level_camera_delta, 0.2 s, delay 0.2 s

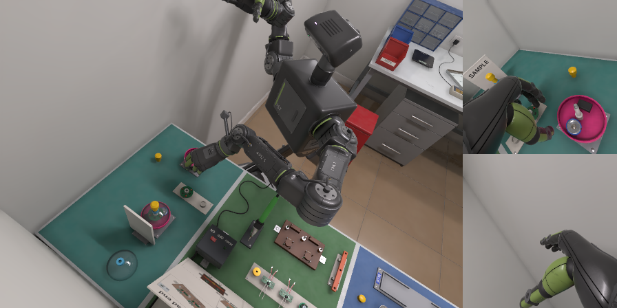R 79 288 729, -40 -5 -92, -82 -43 38, 96, tips 15 -12 123, 21 106 124, 4 106 125, -13 107 122, -28 104 102. L 20 760 515, -13 98 16, 92 5 39, 43, tips 15 -14 125, 23 -72 126, 6 -71 125, -10 -40 66, -21 -39 59. Base. Camera 856, 15 79 60, 98 -19 0

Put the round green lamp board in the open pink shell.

R500500500500500500500t500500500 L492500474493533499482t500491499i500508499m500506499r500500499l501500499 B500500500
